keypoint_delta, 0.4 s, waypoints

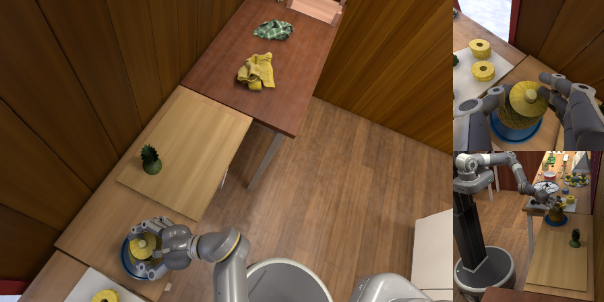R -145 801 114, -83 55 8, -7 -25 97, 54, tips 0 -48 176, 30 28 176, 0 30 177, -30 52 179. Camera 952, 11 87 48, 99 -12 0

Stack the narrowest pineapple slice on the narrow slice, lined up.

R500499500500502491499498509t500495500i500505500m500505500r500505500
